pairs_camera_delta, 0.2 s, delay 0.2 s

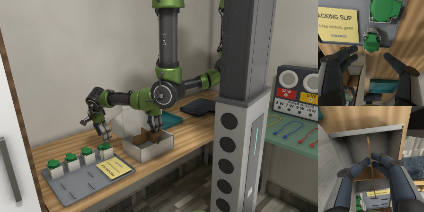R -22 128 1252, 6 95 29, 63 19 -75, 0, tips 0 -8 145, 12 7 146, -12 7 146. L -274 146 1171, 16 88 44, -63 -25 73, 60, tips 0 39 145, 12 -38 147, -12 -38 147. Base. Camera 653, -3 -94 -35

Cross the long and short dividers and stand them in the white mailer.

R: position x=+2 y=+43 z=+16 rotation rx=+0.0 ry=+0.0 rz=+0.2 thumb thumb_x=+0 thumb_y=+12 thumb_z=-6 index index_x=+0 index_y=-12 index_z=-6 middle middle_x=+0 middle_y=-14 middle_z=-7 | L: position x=+0 y=+0 z=+0 grip=+1 thumb thumb_x=+0 thumb_y=+0 thumb_z=+1 index index_x=+0 index_y=+1 index_z=+0 middle middle_x=+0 middle_y=+0 middle_z=+0 | base forward=+0 left=+0 turn_left=+0.0
